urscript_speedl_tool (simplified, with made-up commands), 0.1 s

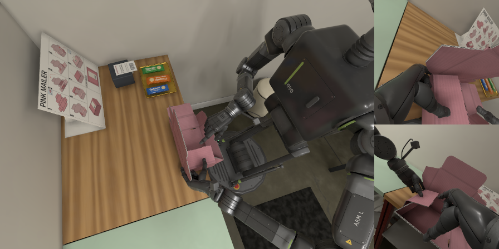R 149 754 295, -28 89 -37, -79 -43 -44, 72, tips 15 -12 123, 15 106 124, 6 44 75, -10 40 66, -22 39 59. L 69 795 184, -13 39 91, 88 -38 29, 65, tips 17 10 122, 15 -96 126, 7 -43 74, -10 -40 66, -21 -39 59. Base. Camera 1665, 5 90 43, 100 -6 0

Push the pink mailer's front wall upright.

right: speedl(in_tool([0.054, -0.022, 0.059, -0.72, 0.04, -0.05]), a=5)
right: rq_move(65)
right: set_thumb([0.000, 0.000, 0.000])
right: set_index([0.000, 0.000, 0.000])
right: set_middle([0.000, 0.000, 0.000])
right: set_ring([0.000, 0.000, 0.000])
right: set_little([0.000, 0.000, 0.000])
left: speedl(in_tool([0.000, 0.000, 0.000, 0.00, 0.00, 0.00]), a=5)
left: rq_move(121)
left: set_thumb([0.000, 0.000, 0.000])
left: set_index([0.000, 0.000, 0.000])
left: set_middle([0.000, 0.000, 0.000])
left: set_ring([0.000, 0.000, 0.000])
left: set_little([0.000, 0.000, 0.000])
set_base([0.000, 0.000, 0.00])
